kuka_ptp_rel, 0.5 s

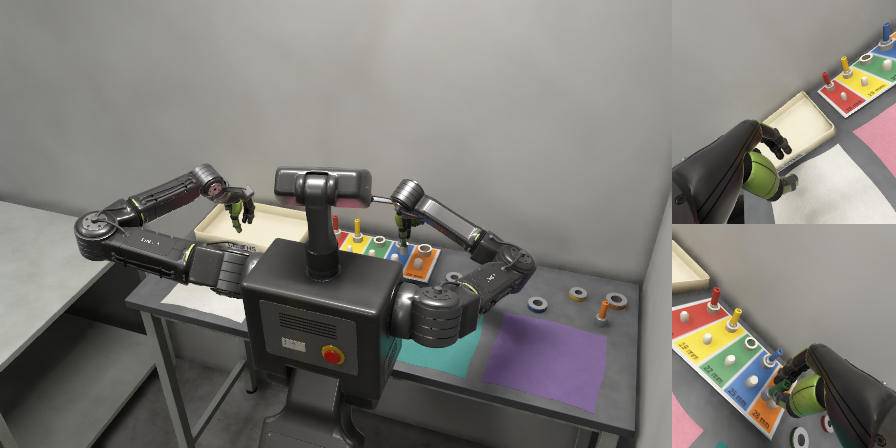R joints 74 23 -65 107 -134 95 -120, 502 -23 125, 0 0 -100, 98 19 0, 6, tips 14 36 124, 24 57 126, 6 56 125, -10 43 56, -22 42 51. L joints 47 104 -40 127 83 -58 33, 378 396 160, 0 0 -100, -100 1 0, 29, tips 15 -25 125, 24 -68 125, 6 -69 126, -10 -40 66, -21 -39 60. Torso joints 386. Base. Camera -885 -416 1172, 76 32 -57, 36 -93 -5

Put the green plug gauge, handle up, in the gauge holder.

R: PTP_REL {A1 3.43, A2 -13.19, A3 -3.20, A4 -16.54, A5 -1.07, A6 -5.36, A7 -3.85}
R: GRIP(0.0)
R: SET_index({index_x 0.3, index_y -1.3, index_z -0.9})
L: PTP_REL {A1 -0.01, A2 -0.13, A3 0.14, A4 0.09, A5 -0.12, A6 -0.21, A7 0.17}
L: GRIP(28.9)
